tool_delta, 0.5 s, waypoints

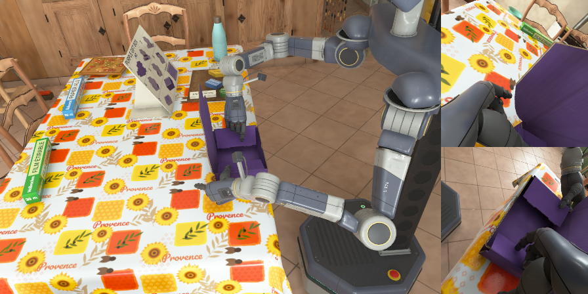R 11 768 1059, -2 97 24, 4 24 -97, 50, tips 15 3 125, 15 92 125, 6 44 74, -10 38 68, -21 40 59. L -87 775 817, -20 40 89, 91 -25 32, 71, tips 22 11 123, 15 -106 124, 6 -44 75, -10 -40 67, -21 -39 60. Base. Camera 1593, -5 62 78, 100 8 0

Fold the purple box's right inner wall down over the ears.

R500490500500500500499t500500500i500497501m500500500r500502499l500500500 L496498501500499501497t492497500i500501501m500500500r500500500l500500501 B500500500
